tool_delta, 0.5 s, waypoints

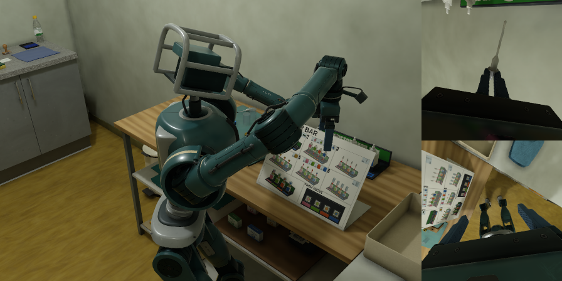R 306 627 1086, 0 100 0, -12 0 -99, 110. L 501 834 1689, 98 13 18, -18 0 98, 11. Base. Camera 1073, -2 50 87, 100 4 0

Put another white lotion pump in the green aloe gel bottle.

R500500500500500500500 L527496523504486501489 B500500500
